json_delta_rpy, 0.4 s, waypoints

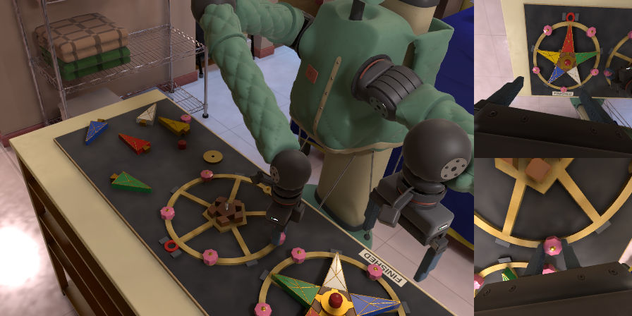R 580 422 36, 0 0 -100, -84 -54 0, 32. L 565 698 278, 0 0 -100, 0 -100 0, 110. Camera 1062 968 842, -42 -66 -63, -87 49 6

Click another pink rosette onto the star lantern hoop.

{"right": {"position": {"x": 0.4, "y": 0.3, "z": -5.8}, "grip": 0.22}, "left": {"position": {"x": 1.0, "y": 0.8, "z": -1.1}, "rotation": {"roll": -0.1, "pitch": 0.1, "yaw": 0.0}}}
